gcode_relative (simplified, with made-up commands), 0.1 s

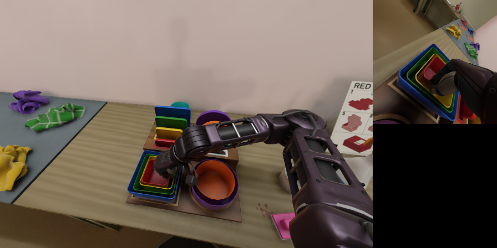R 337 30 78, 1 -7 -100, 20 98 -6, 3, tips 12 30 105, 17 45 106, 4 47 105, -9 45 102, -25 43 92. Base. Head -6 45. Camera 132 -10 520, 70 -7 -71, -11 -99 0

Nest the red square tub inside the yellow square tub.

G91 G1 X0.0 Y0.0 Z0.0 A0.0 B0.0 C0.0 S5.3
M100 (middle) 0.3 1.0 -0.1
M100 (ring) -1.3 2.0 0.0
M100 (little) 0.5 1.3 0.0
